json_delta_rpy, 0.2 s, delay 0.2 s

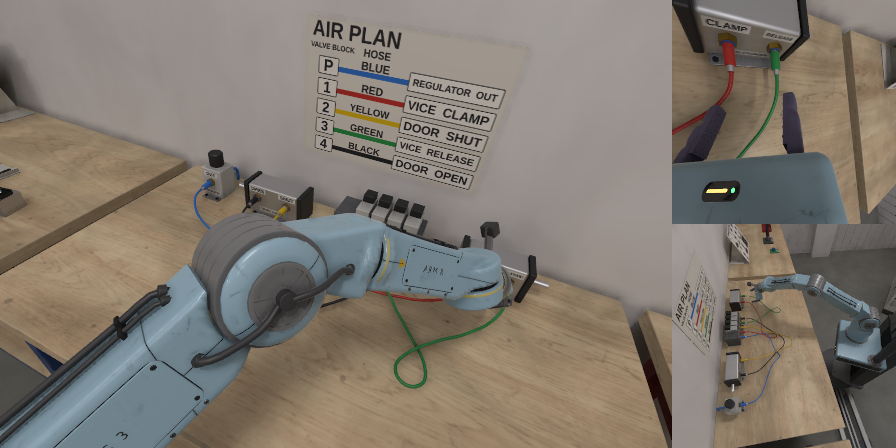R 880 -61 118, 82 -7 -56, 36 -70 61, 72. Base. Camera 326 -166 571, 56 57 -60, 76 -65 8

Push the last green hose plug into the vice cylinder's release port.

{"arm": {"position": {"x": -29.2, "y": 1.9, "z": 17.0}, "rotation": {"roll": 4.7, "pitch": 6.5, "yaw": -1.0}}}
